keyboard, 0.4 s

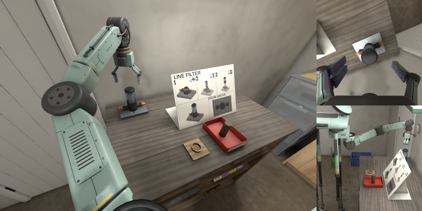R -164 294 569, 0 100 -1, -100 0 3, 112. Base. Head -21 39. Camera 510, 0 63 78, 100 0 0

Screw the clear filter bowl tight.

esc
